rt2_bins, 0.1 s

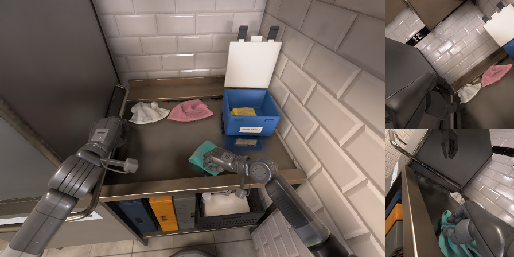R 422 -101 893, 30 36 -89, 57 68 46, 3, tips 15 36 124, 21 55 127, 2 54 126, -12 46 121, -27 49 109. L 462 178 1072, 62 -5 -79, -78 7 -62, 18, tips 15 -30 124, 21 -63 125, 4 -64 125, -12 -64 122, -28 -66 109. Base. Head -6 46. Camera 71 -8 1476, 69 -7 -72, -10 -100 0

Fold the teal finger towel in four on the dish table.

0 129 128 132 127 129 126 255 128 128 128 128 128 128 128 128 128 128 128 128 128 128 128 128 128 128 128 128 128 208 128 128 128 128 128 128 128 128 128 128 128 128 128 128 128 128 128 128 128 128
